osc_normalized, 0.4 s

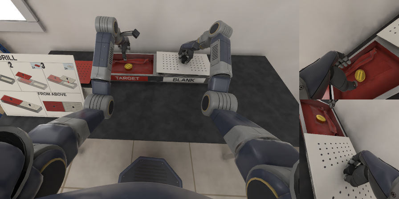R 693 -143 92, -2 2 -100, 73 69 0, 19, tips 15 30 124, 21 64 125, 3 64 126, -13 58 122, -28 60 109. L 677 187 124, 0 -1 -100, -100 0 0, 58, tips 15 -11 124, 21 -83 126, 4 -84 125, -13 -84 122, -27 -86 109. Base. Head 5 57. Camera 105 6 572, 53 5 -84, 9 -100 0

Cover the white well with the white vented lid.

[0.028, -0.021, -0.025, 0.000, 0.000, 0.000, 0.92, 0.000, 0.000, 0.000, 0.000, 0.000, 0.000, 0.000, 0.000, 0.000, 0.000, 0.000, 0.000, 0.000, 0.000, 0.000, 0.000, 0.000, 0.000, 0.000, 0.000, 0.000, -0.21, 0.000, 0.000, 0.000, 0.000, 0.000, 0.000, 0.000, 0.000, 0.000, 0.000, 0.000, 0.000, 0.000, 0.000, 0.000, 0.000, 0.000, 0.000, 0.000, 0.000]
